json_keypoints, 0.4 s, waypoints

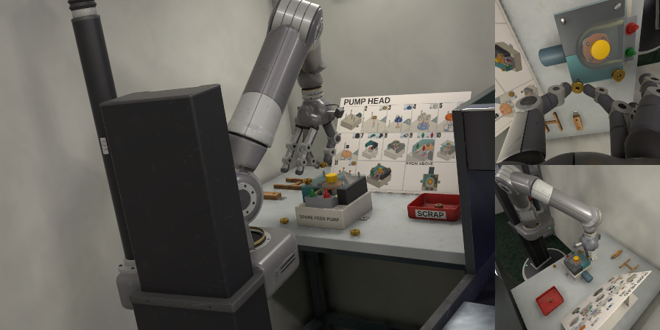R 631 27 149, 0 0 -100, -90 43 0, 20, tips 0 -23 175, 30 112 167, 0 20 178, -30 112 167. Camera -987 -661 597, 84 48 -24, 46 -87 -16
{"arm": {"points": [630.8, 27.1, 269.0, 649.3, 18.9, 149.1, 613.3, 35.8, 148.9], "thumb": [0.0, -22.9, 175.3], "index": [30.3, 111.8, 166.7], "middle": [0.0, 20.1, 177.5], "ring": [-30.3, 112.1, 166.9]}}

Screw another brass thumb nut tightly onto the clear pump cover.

{"arm": {"points": [630.6, 27.9, 251.4, 641.4, 21.7, 131.4, 620.6, 34.4, 131.4], "thumb": [0.0, -17.9, 173.5], "index": [30.3, 111.5, 166.9], "middle": [0.0, 13.3, 175.3], "ring": [-30.3, 111.9, 167.1]}}
